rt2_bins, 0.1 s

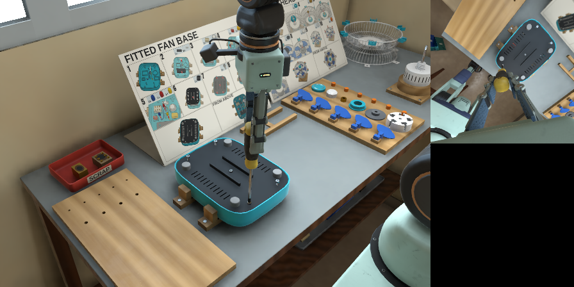R 374 -39 1017, 0 -1 -100, 80 -60 0, 31. Base. Camera -25 461 1469, 57 -57 -59, -71 -70 -1

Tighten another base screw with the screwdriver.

0 128 129 128 128 128 84 214 128 128 128
